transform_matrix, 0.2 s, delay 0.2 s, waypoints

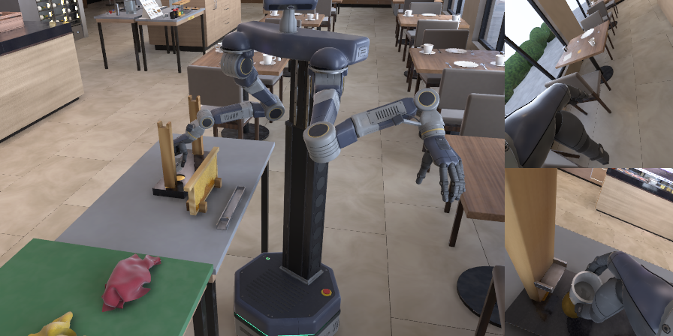R 274 -412 98, 31 12 -94, 46 -89 4, 50, tips 15 13 124, 24 78 125, 6 78 125, -10 43 56, -22 42 51. L 215 660 361, 14 4 -99, -49 -86 -10, 96, tips 15 12 123, 21 -106 124, 4 -106 125, -13 -107 122, -28 -104 102. Base. Camera 1295 1019 963, -64 -61 -46, -68 73 -1
right matrix: 0.831 0.463 0.308 0.274 0.448 -0.886 0.122 -0.412 0.330 0.036 -0.943 0.098; gripper: 0.050; thumb: 0.015 0.013 0.124; index: 0.024 0.078 0.125; middle: 0.006 0.078 0.125; ring: -0.010 0.043 0.056; little: -0.022 0.042 0.051
left matrix: 0.858 -0.494 0.142 0.215 -0.503 -0.863 0.035 0.660 0.105 -0.101 -0.989 0.361; gripper: 0.096; thumb: 0.015 0.012 0.123; index: 0.021 -0.106 0.124; middle: 0.004 -0.106 0.125; ring: -0.013 -0.107 0.122; little: -0.028 -0.104 0.102
base: 0.000 0.000 0.000

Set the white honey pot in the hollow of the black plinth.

right matrix: 0.814 0.486 0.319 0.273 0.471 -0.873 0.128 -0.398 0.341 0.046 -0.939 0.075; gripper: 0.036; thumb: 0.016 0.029 0.122; index: 0.023 0.070 0.124; middle: 0.006 0.070 0.123; ring: -0.010 0.044 0.056; little: -0.021 0.041 0.051
left matrix: 0.858 -0.494 0.143 0.216 -0.503 -0.863 0.036 0.659 0.106 -0.102 -0.989 0.361
base: 0.000 0.000 0.001
